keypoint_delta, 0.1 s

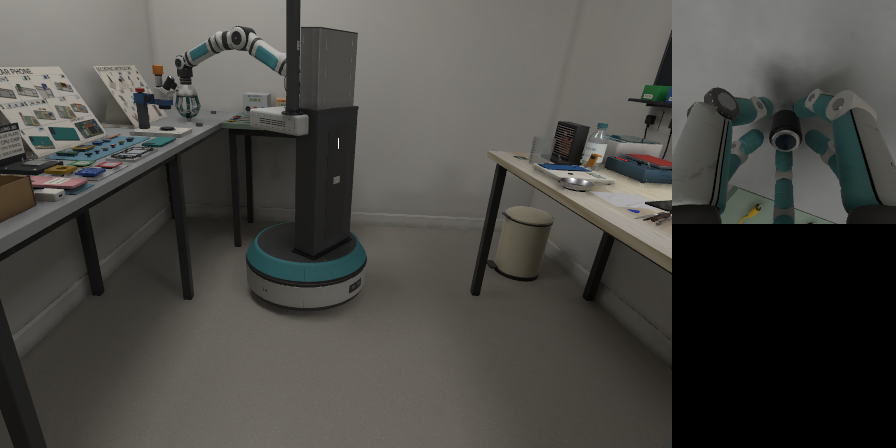R -773 295 2181, 0 100 0, 34 0 94, 43, tips 0 -30 147, 27 -9 147, 17 24 146, -17 24 147, -28 -9 147. Base. Camera 1097, 2 38 93, 100 -5 0

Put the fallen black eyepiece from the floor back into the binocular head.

R500500500501500505498500496t500503500i498500500m499499501r501498500l502501500 B500500500
